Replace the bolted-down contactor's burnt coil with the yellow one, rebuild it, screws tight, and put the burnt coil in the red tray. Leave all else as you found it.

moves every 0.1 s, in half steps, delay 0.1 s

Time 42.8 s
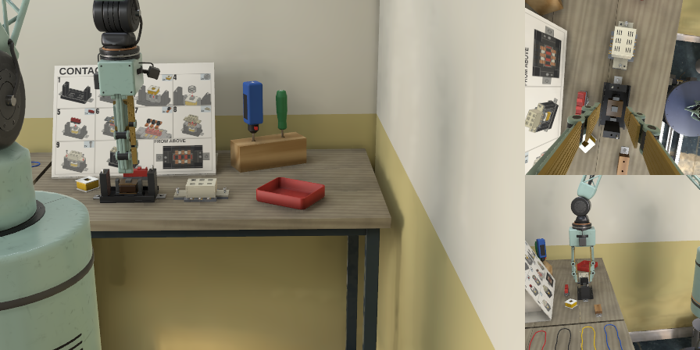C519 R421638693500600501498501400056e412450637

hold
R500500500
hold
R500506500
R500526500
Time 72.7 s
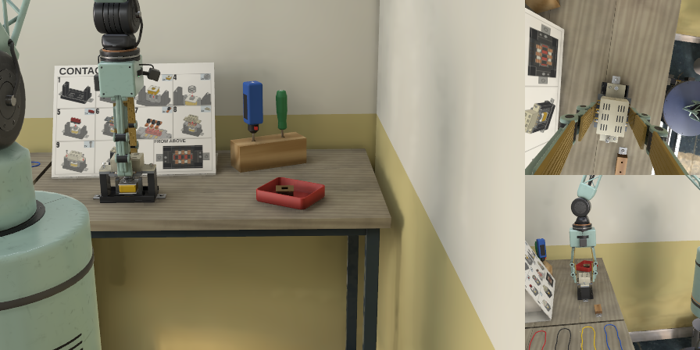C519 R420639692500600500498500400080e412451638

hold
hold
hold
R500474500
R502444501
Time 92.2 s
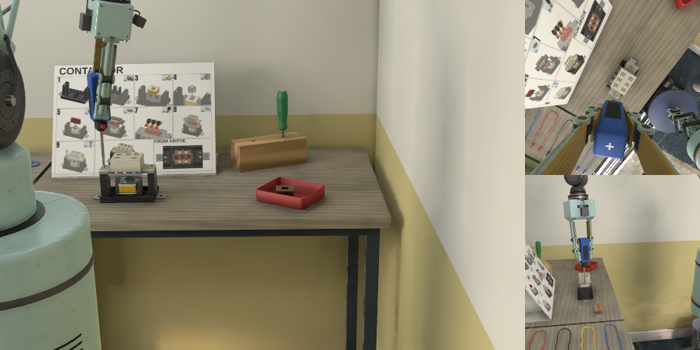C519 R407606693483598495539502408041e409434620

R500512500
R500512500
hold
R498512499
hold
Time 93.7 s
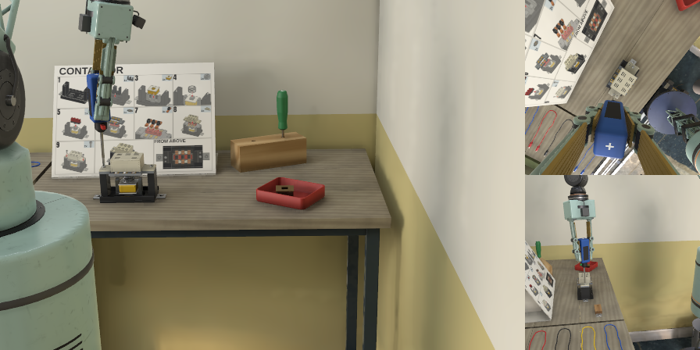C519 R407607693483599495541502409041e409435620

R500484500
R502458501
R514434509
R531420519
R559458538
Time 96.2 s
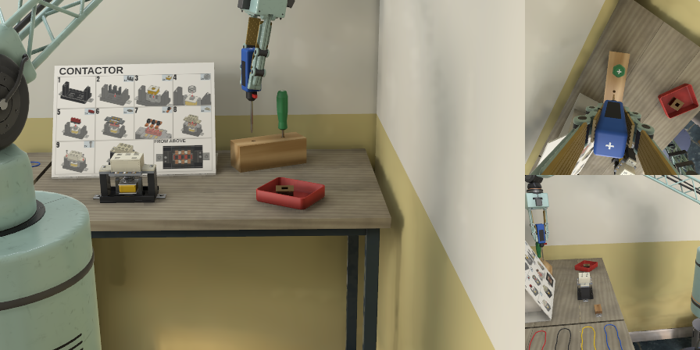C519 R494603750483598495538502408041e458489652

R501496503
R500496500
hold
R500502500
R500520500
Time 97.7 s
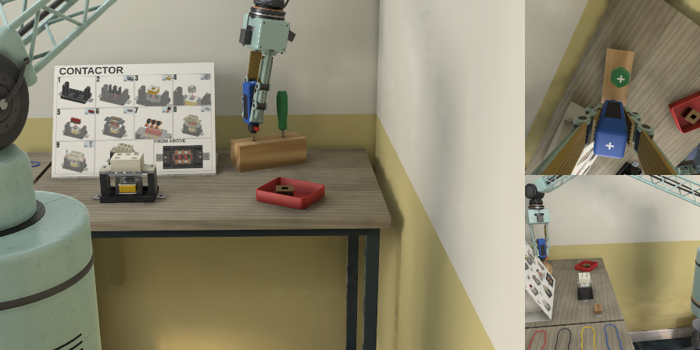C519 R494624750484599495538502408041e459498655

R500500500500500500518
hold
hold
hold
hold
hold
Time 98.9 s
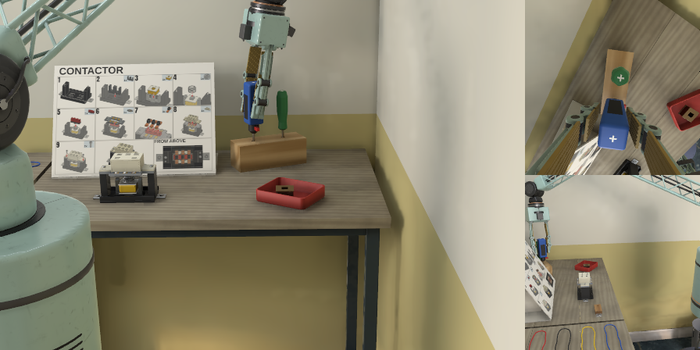C519 R494617750484599495538502408060e459493653

R501394498500500500500
R500394494500500500540
R500408477497500501540
R498428453497500501540
R497456423497500501540
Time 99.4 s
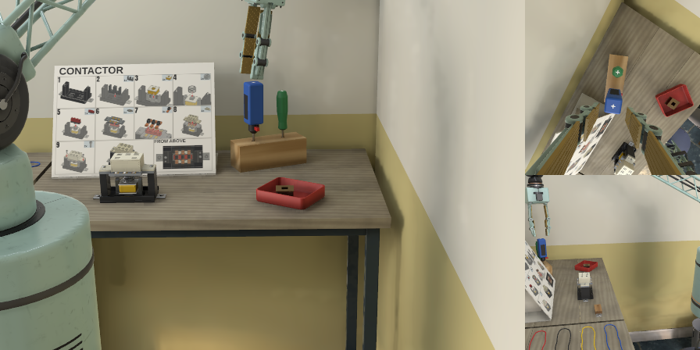C519 R494593748484599496538502407066e456482648

R498476402499500502530
R500490398
R498492404
R498492427
R500494451
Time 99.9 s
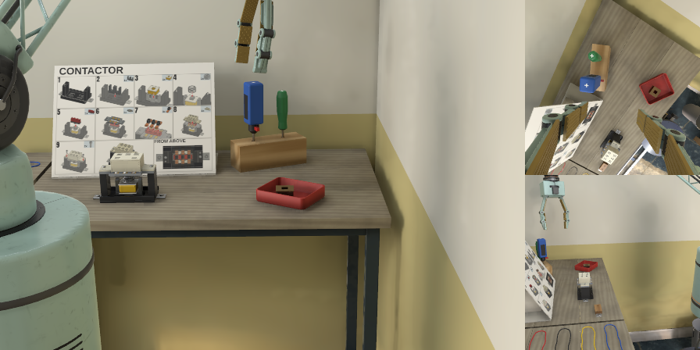C519 R493587725484599497538504407110e454460631

R499498472
R500500483
hold
hold
hold
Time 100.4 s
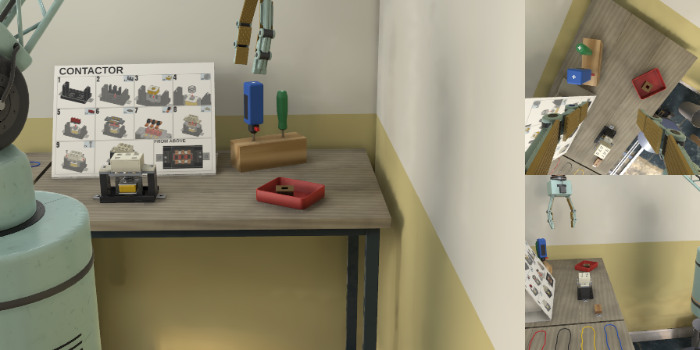C519 R493586717484599496538503407110e454454627

hold
hold
hold
hold
hold
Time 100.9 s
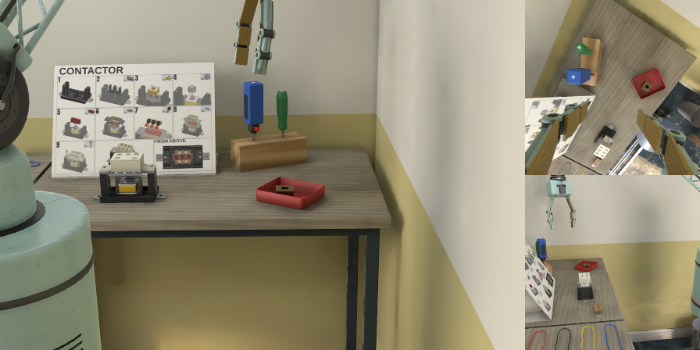C519 R493586717484599496538502407110e454455627

hold
hold
hold
hold
hold
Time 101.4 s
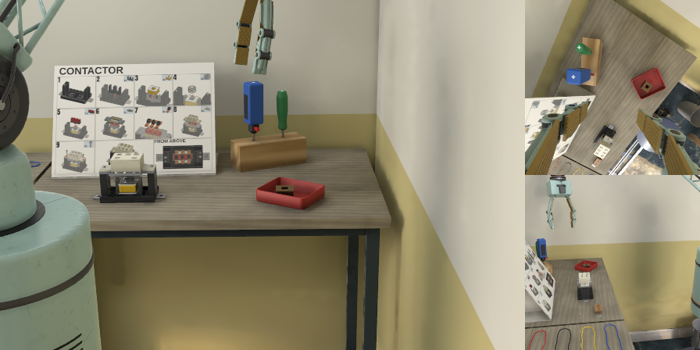C519 R493586717484599496538502407110e454455627

done
